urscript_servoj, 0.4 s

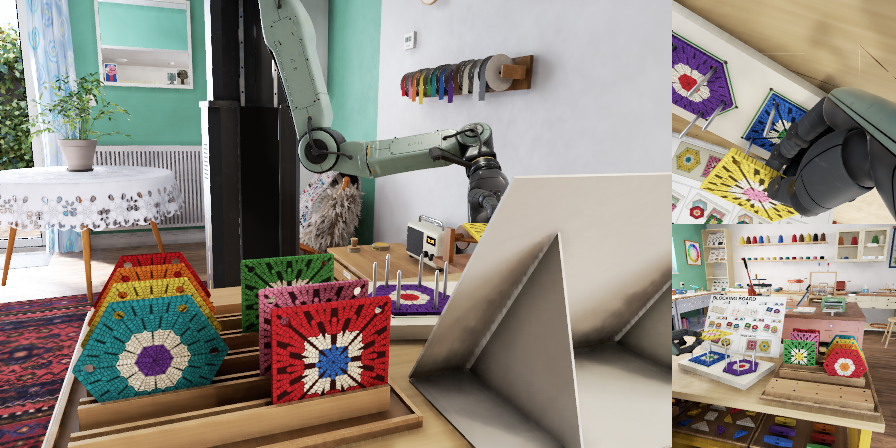R joints -44 10 91 -48 -82 -105, 594 188 137, 86 -51 -3, 1 8 -100, 1, tips 19 45 149, 31 65 151, 8 67 149, -13 51 67. Torso joints 701. Camera 1164 -453 304, -85 48 -20, 49 87 2
servoj([-0.7616, 0.1735, 1.5897, -0.8357, -1.4371, -1.8351])
rq_move(252)
set_thumb([0.019, 0.045, 0.149])
set_index([0.031, 0.065, 0.151])
set_middle([0.008, 0.067, 0.149])
set_ring([-0.013, 0.051, 0.067])
set_torso([0.701])

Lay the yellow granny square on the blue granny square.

servoj([-0.7845, 0.1641, 1.4878, -0.8733, -1.3397, -1.8546])
rq_move(255)
set_thumb([0.021, 0.059, 0.144])
set_index([0.030, 0.058, 0.148])
set_middle([0.008, 0.062, 0.147])
set_ring([-0.013, 0.050, 0.068])
